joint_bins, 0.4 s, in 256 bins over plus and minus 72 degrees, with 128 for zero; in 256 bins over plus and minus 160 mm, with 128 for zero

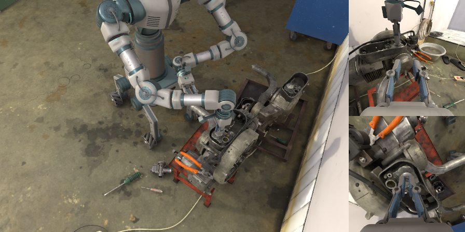R joints 74 6 -52 68 -138 100 154, 626 -40 544, 1 0 -100, -94 34 -1, 8. L joints 65 21 -116 117 -48 -92 100, 422 -25 555, 94 -31 -17, -31 -95 -1, 30. Torso joints 101. Base. Camera 1030 -595 1575, -47 35 -81, 60 80 0

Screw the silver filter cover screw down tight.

128 128 128 128 128 128 128 60 128 128 128 128 128 128 128 80 128 128 128 128
